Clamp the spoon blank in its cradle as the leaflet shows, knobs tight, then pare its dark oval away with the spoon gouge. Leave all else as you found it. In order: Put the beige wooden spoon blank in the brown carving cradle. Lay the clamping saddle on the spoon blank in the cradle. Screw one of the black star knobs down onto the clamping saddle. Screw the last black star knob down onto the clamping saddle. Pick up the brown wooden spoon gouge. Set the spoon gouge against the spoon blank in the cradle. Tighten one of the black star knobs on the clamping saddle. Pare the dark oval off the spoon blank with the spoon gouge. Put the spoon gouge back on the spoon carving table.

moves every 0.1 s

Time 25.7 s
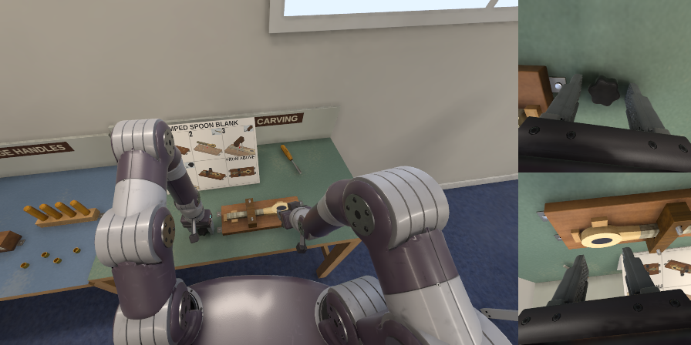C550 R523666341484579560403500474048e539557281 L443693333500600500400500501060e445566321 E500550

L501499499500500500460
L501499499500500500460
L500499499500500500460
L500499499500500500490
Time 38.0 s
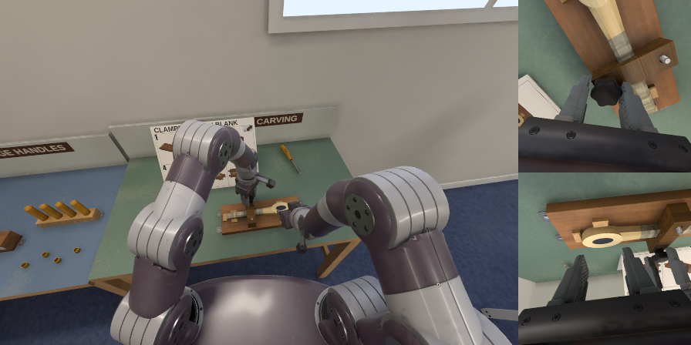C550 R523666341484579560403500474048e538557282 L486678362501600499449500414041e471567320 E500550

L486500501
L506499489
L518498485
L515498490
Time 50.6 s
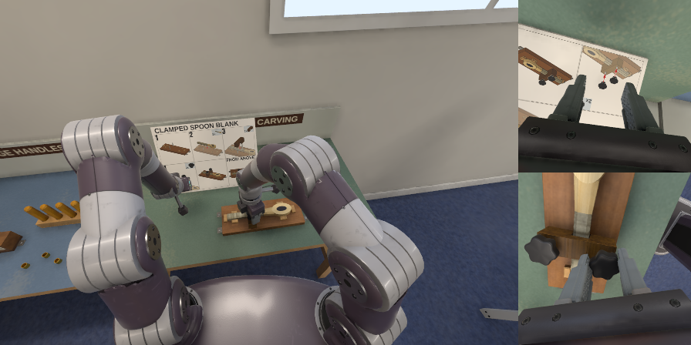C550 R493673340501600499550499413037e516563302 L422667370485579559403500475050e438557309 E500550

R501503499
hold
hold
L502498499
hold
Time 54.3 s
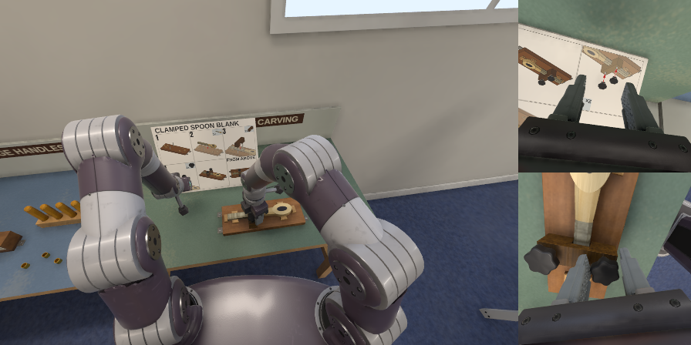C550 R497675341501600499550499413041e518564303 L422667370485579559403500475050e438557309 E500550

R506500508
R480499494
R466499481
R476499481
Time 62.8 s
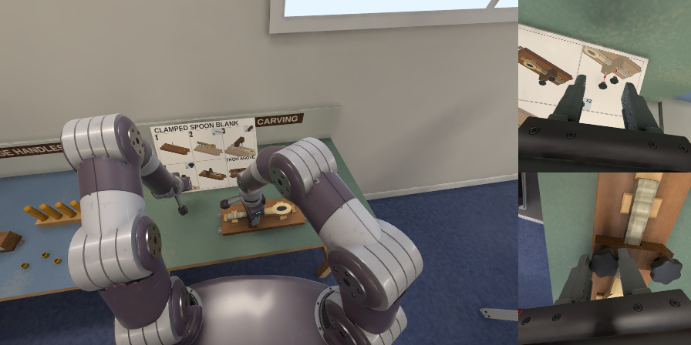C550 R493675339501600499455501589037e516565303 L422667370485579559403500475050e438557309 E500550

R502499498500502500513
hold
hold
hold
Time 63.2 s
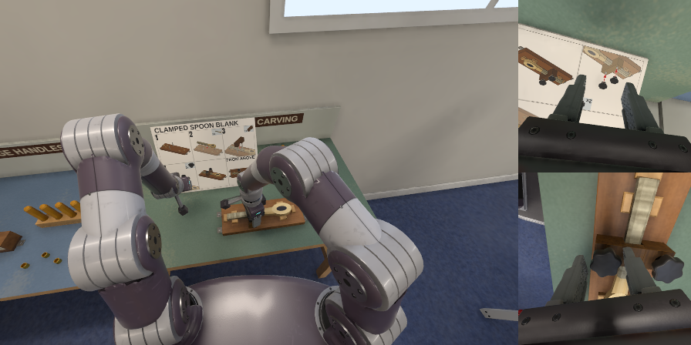C550 R493675339501600499457501590050e516565303 L422667370485579559403500475050e438557309 E500550

R500499500
R500494500
R501488499
R501481499
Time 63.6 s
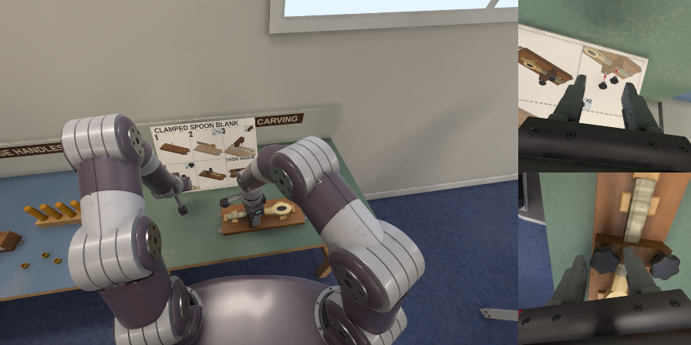C550 R493673339501600499457501590050e517563302 L422667370485579559403500475050e438557309 E500550

R501477499
R500479499
R500485500
R501492499
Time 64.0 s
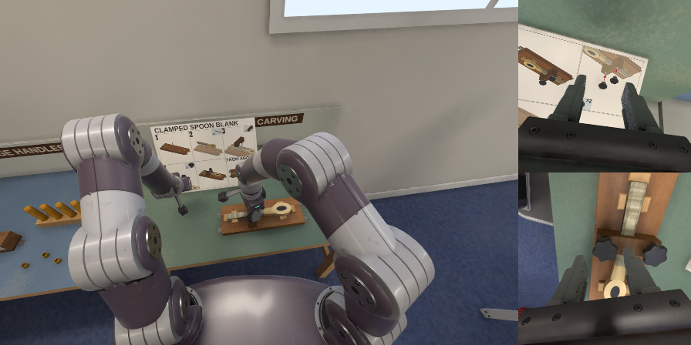C550 R493665340501600499457501590050e519559299 L422667370485579559403500475050e438557310 E500550

R501497499
hold
hold
B502496500
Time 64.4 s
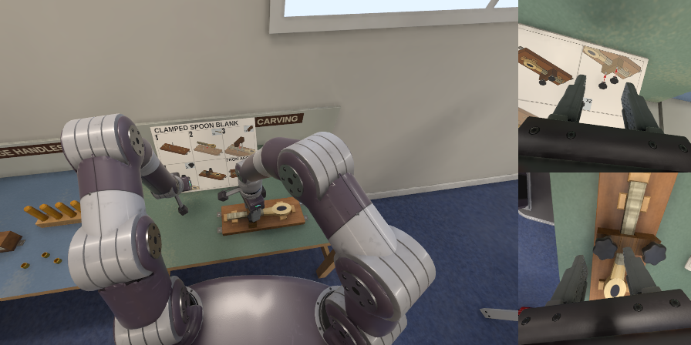C550 R493664339501600499457501590050e519559299 L422667370485579559403500475050e438557309 E500550

B508486500
B517473500
B524462500
B526457500
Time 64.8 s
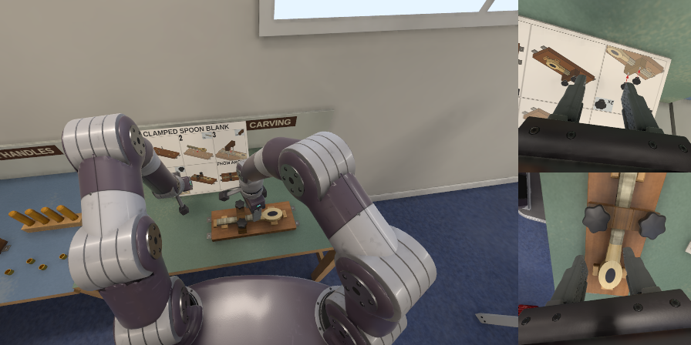C550 R494664340501600499457501590050e517558298 L423667371485579559403500475050e436556308 E500550

B525459501
B520467501
B511481500
hold
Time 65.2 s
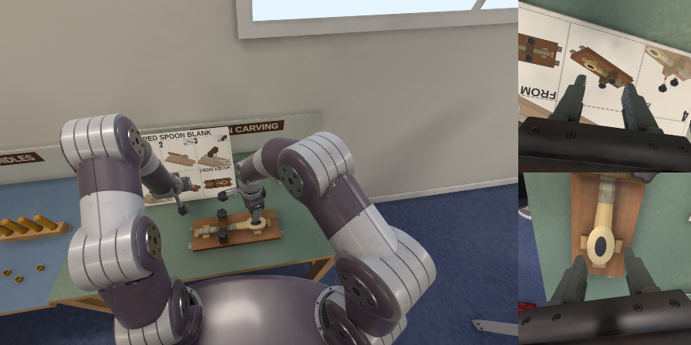C550 R492664338500600499457501590050e516558297 L421667369485579559403500475050e435556308 E500550

hold
hold
hold
hold
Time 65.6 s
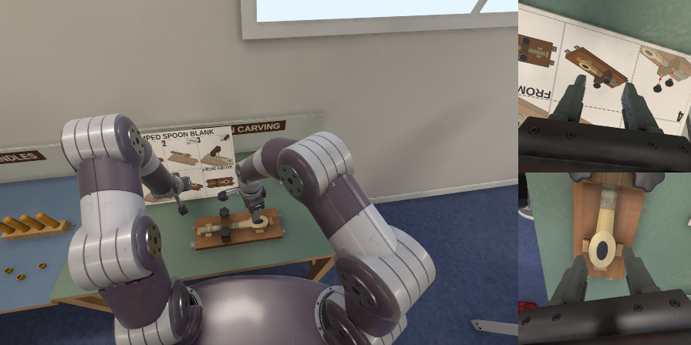C550 R493664340501600499457501590050e519559299 L422667371485579559403500475050e438557310 E500550

hold
hold
hold
hold
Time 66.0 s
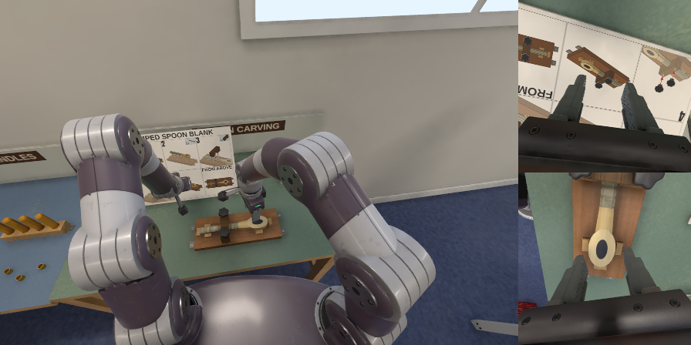C550 R493664339501600499457501590050e519559299 L422667370485579559403500475050e438557309 E500550

hold
R503499507502497501506
R506498516503492503500
R510497528506486505500
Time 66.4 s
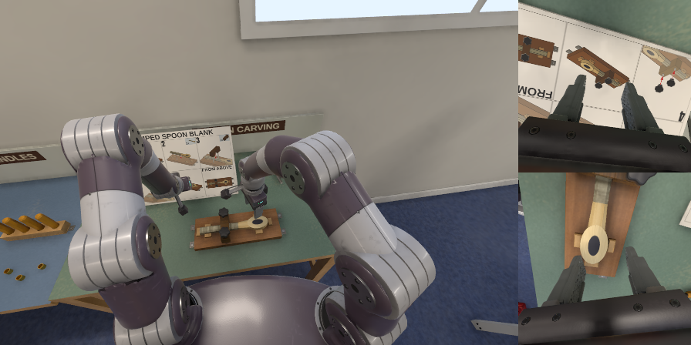C550 R495664344498600502449497586056e520559300 L422667370485579559403500475050e438557309 E500550

R513496539510481505500
R515497545512477504500
R516498548514475503500
R517499549515475501500
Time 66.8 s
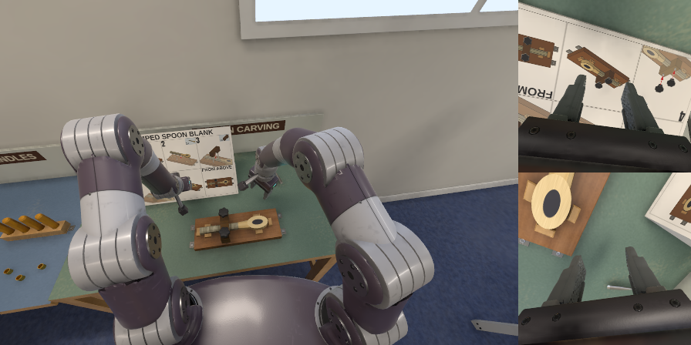C550 R501663364489598518424480561056e525561305 L422667370485579559403500475050e438557309 E500550

R517501547516475499500
R516503545516475498500
R516505545517475496500
R515507544517477494500
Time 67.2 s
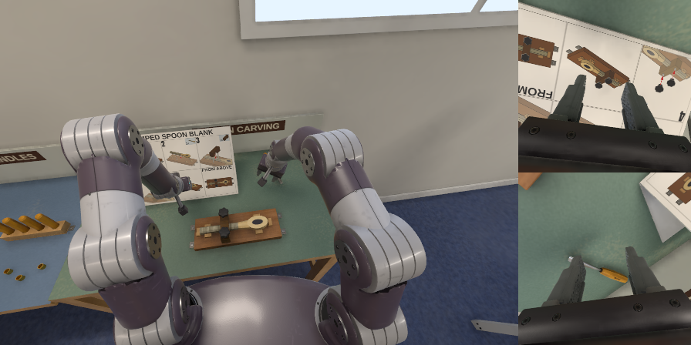C550 R508665385483592535406474524056e530567312 L422667370485579559403500475050e438557309 E500550

R515508543517477492500
R515509542517477491500
R515511540517478490500
R514511537516480490500
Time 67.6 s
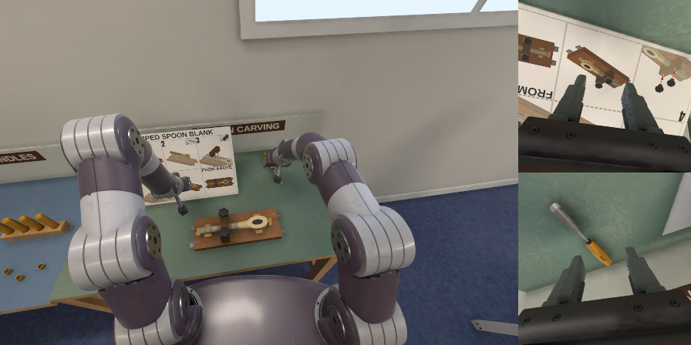C550 R514670403481585549402486485056e534578319 L422667370485579559403500475050e438556309 E500550

R513510533515482490500
R510507525512487492500
R506504515508492495500
R502501507504496497500
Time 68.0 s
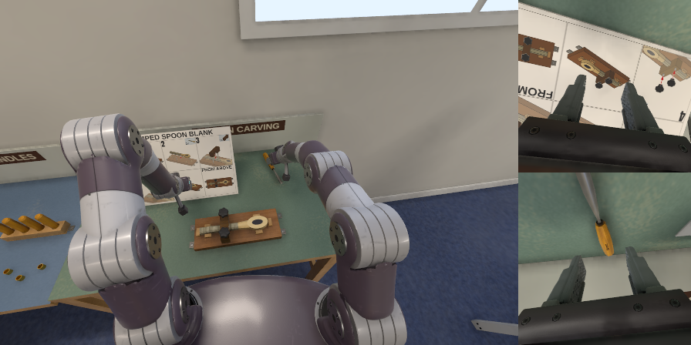C550 R517673413479579558405499467056e536589322 L422667370485579559403500475050e437556309 E500550

hold
hold
hold
R500504501
R498510504500499501500
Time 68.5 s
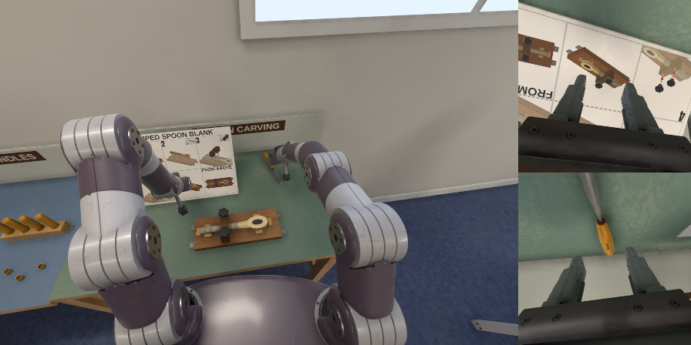C550 R517673414480579558406500467056e536590323 L422667370485579559403500475050e438556309 E500550

R496517508
R495522511501499500500
R495522511501499500500
R496520509500499500500
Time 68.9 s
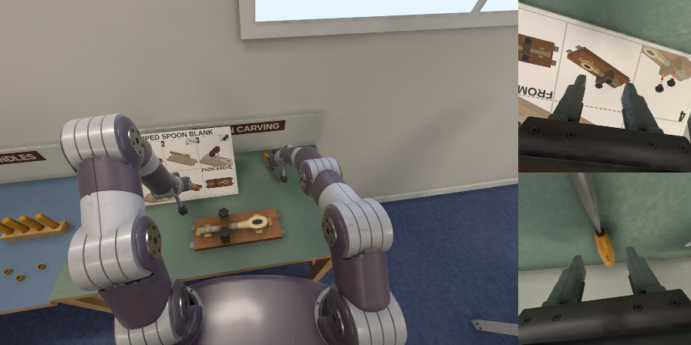C550 R515682418479579558406500465056e535600327 L422667370485579559403500475050e438556309 E500550

R496517507
R497514506
R498510504
R499506503
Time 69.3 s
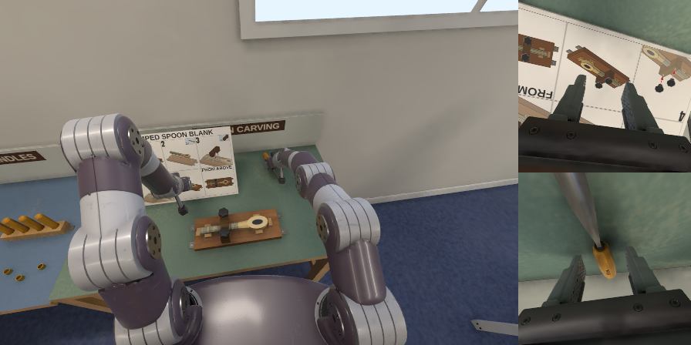C550 R514689421478579557406500465056e534607330 L422667370485579559403500475050e438556309 E500550

hold
R500500499
hold
hold
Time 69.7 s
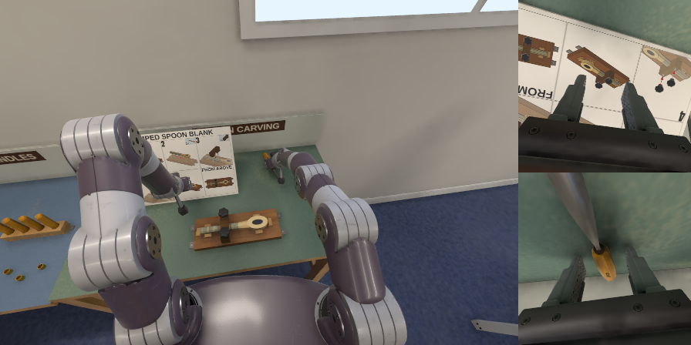C550 R514690422478579558406500465056e534608330 L422667370485579559403500475050e438556309 E500550

R501499499500500500460 L505497497500504502503
R501498499500500500460 L510494495499509505500
R501494499501500500460 L517490493498515509500
R500488498500499500500 L523487491497520512500
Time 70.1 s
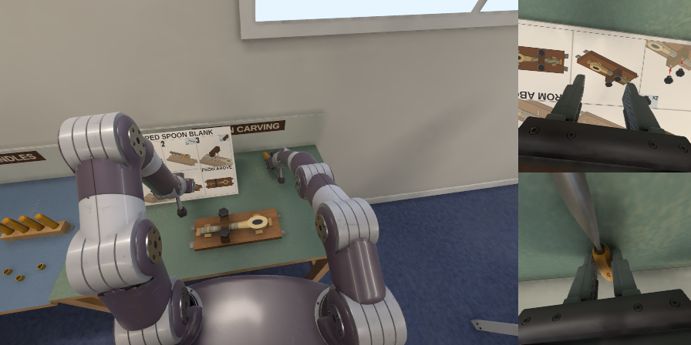C550 R514689422478579558406500465023e534608330 L427664368487579560401490492053e440554307 E500550

R500480494498498500500 L528485489497524513500
R501473488496497500500 L529485488497525513500
R500473475490492499500 L529486488495525513500
R500475461484488498500 L529487488493525512500
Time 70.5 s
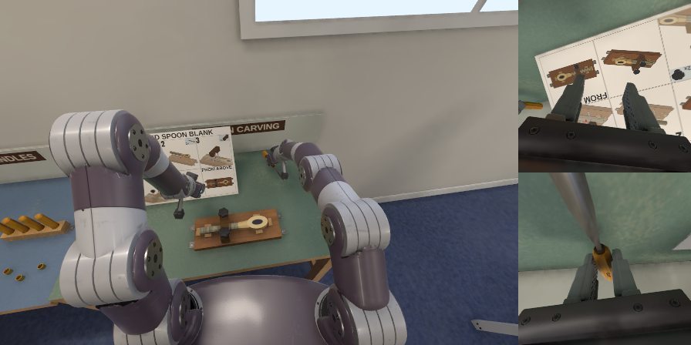C550 R513678414475584547410497457023e535597328 L439658363493581558409471530053e446549300 E500550

R500477450480484499500 L529488487490526511500
R500479442477482501500 L529489486487525510500
R500480437476481503500 L529490486486525509500
R500482436477481505500 L529490486486525508500
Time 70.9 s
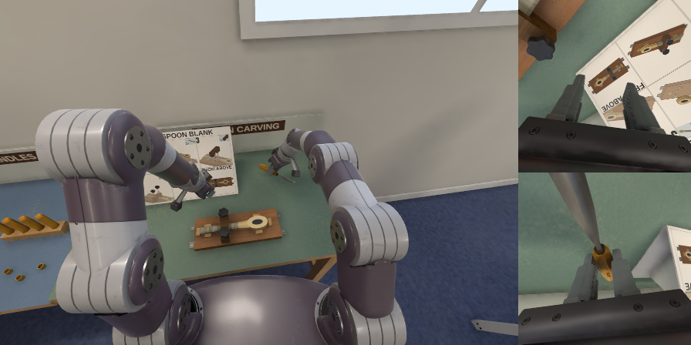C550 R513670390465593511424479439023e538584324 L451654358500590544432468566053e450544294 E500550

R499483438483482509500e509473495 L529491485487526508500e506497495
R499484442491484512500e510465494 L530492485487527507500e506498496
R499488449504485512500e510466484 L530493485488527505500e505500498
R499491455514486512500 L530493485489527503500e508500499
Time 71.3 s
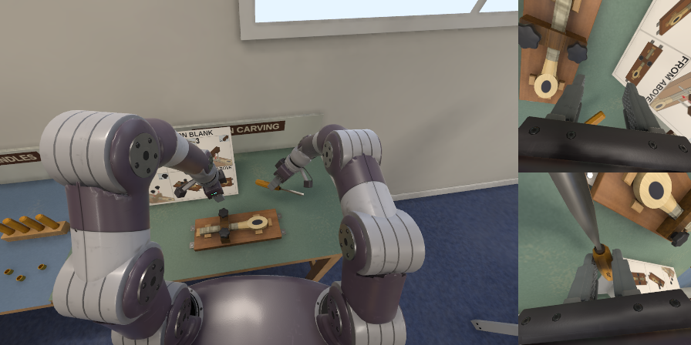C550 R512665366450586498445466424023e542571318 L463651352505597526467477592053e454543291 E500550

R499492459521488511500 L532493485492527498500e506500499
R499493462525489509500 L535493486495526492500e503500500
R500496463526489507500 L538494485499525487500e501500499
R500497464526490505500 L539495486501525483500
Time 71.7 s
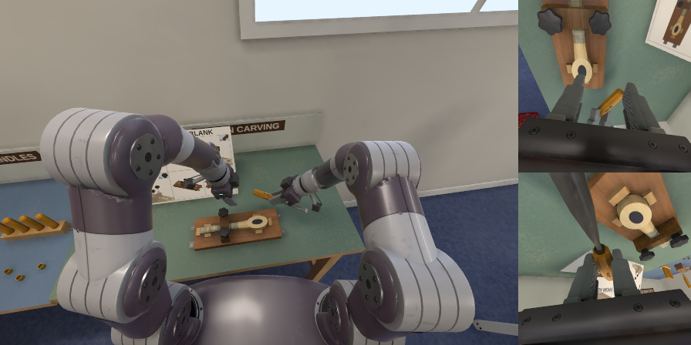C550 R511662351438576520461493408023e546563302 L479648346524596515503484599053e456541290 E500550

R499497465525490504500e505500464 L538495486502524482500e499501502
R499497469523491503500e503500484 L534494488504521483500e499504501
R500498478518494502500 L526495491504516487500
R500499486512496501500 L517497494503510491500
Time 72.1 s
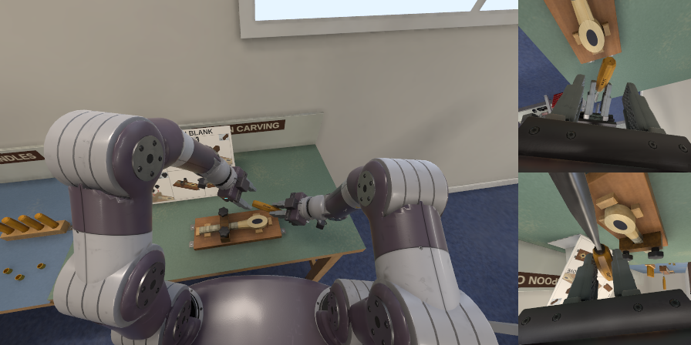C550 R511661340433565536470521407023e547561290 L492646341546588509526476594053e456542290 E500550

R500499493506497500500e500505486 L509498497501505495500e500500501
R500499497502499500500
L500499499500500499500
hold
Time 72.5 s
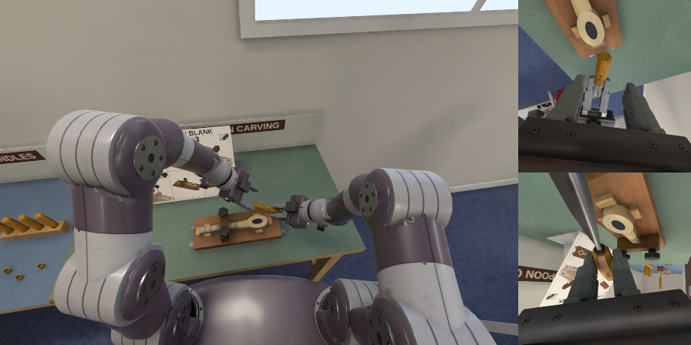C550 R511660339432563537472524407023e548563287 L493646341549587508528475593053e456543291 E500550

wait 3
R499499499 L499500499
hold
R499499499
hold
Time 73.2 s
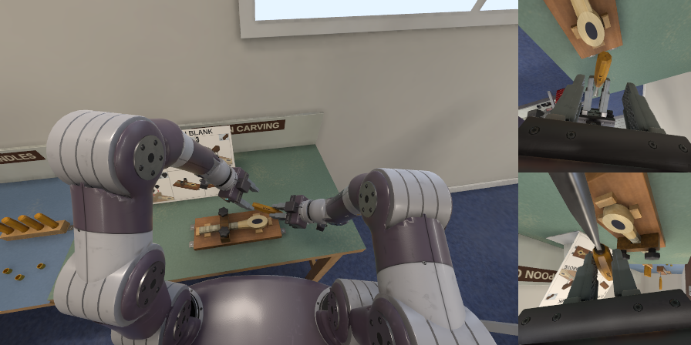C550 R511660339432563537472524407023e547563287 L493646341549587508528475593053e456543291 E500550

hold
L501503499
L503509499
L505515499
L507519500
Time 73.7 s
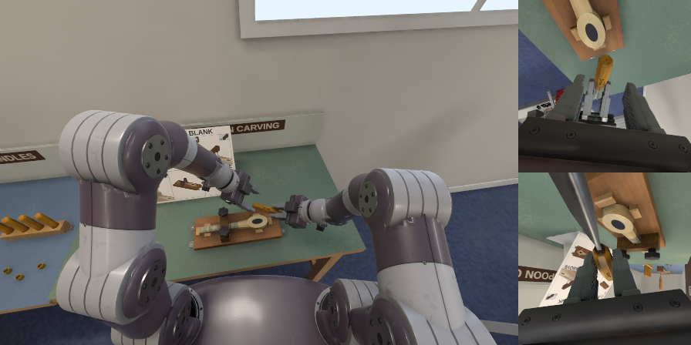C550 R511660339432563537472524407023e547563287 L494650341549587508528475593053e457544294 E500550

L508519500
L508516500500500500500
L507513500
L506512500
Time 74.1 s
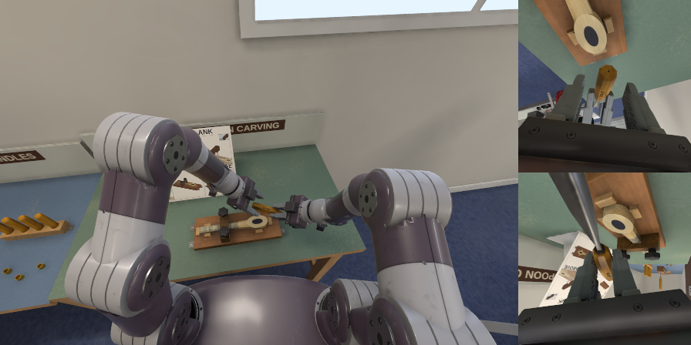C550 R511660339432563537472524407023e547563287 L498658341549587508528476593053e460549299 E500550

L505509500
L504506499
hold
L500499499500500500460
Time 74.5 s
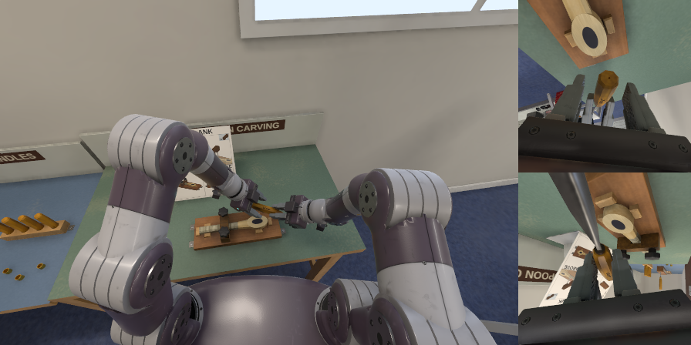C550 R511660339432563537472524407023e547563287 L499661341549587508528476593053e461551301 E500550

L499499499500500500460
L500499500500500500465
L500499500
hold
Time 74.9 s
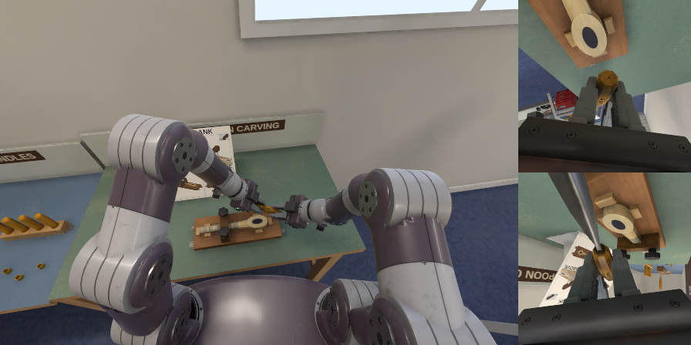C550 R511660339432563537472524407023e547563287 L499661341549587507529476593023e461551301 E500550

hold
R500499498500500500516
hold
hold
hold
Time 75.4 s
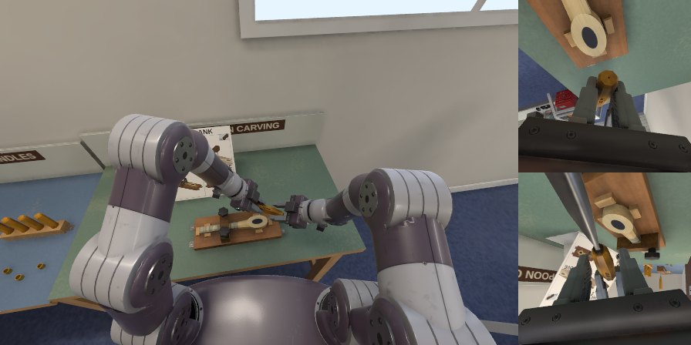C550 R511660339432563537472523407039e547563287 L499661341549587508528476593023e461551301 E500550

R502497498
R505494496
R510489493e505490496
R516483491e508483498 Le499501498
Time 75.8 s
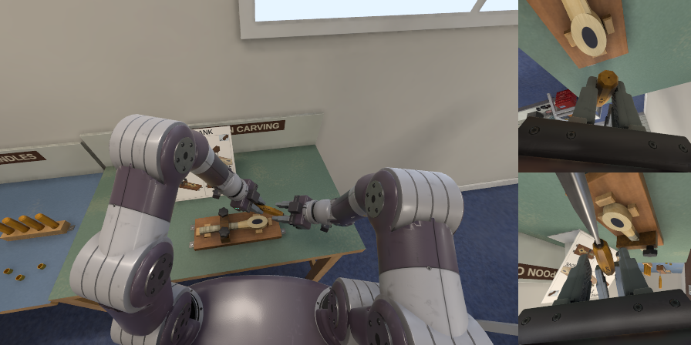C550 R514658337432563537472524407039e548561285 L499662341549587508528476593023e461552301 E500550

R517484491e508484495
R513487492e506490493
R507491495e503493496
Re502497501 Le499502497
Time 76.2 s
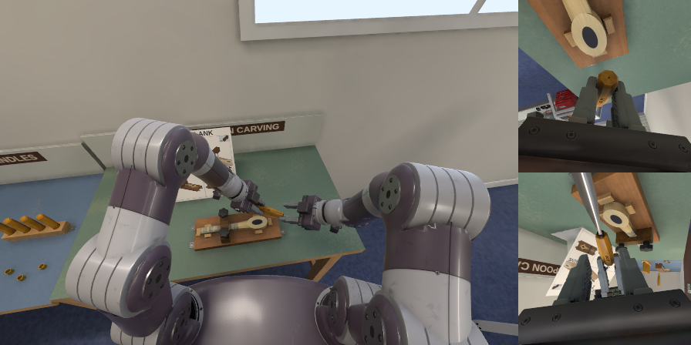C550 R519654334432563537472524407039e551557283 L499662341549587507528476593023e461553301 E500550

hold
hold
R500499499
R498501499499498500461 L494497494499499501500
